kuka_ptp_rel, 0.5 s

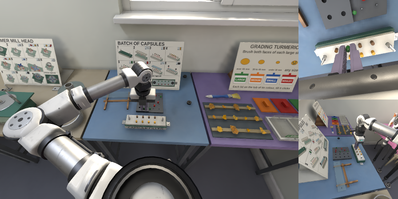R joints -70 90 87 126 89 93 124, 629 49 94, 0 0 -100, 0 -100 0, 9. Torso joints 619. Base. Camera 247 4 607, 65 3 -76, 5 -100 0

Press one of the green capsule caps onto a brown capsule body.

PTP_REL {A1 -6.42, A2 -1.51, A3 3.19, A4 2.27, A5 3.06, A6 -1.66, A7 4.19}
GRIP(6.1)
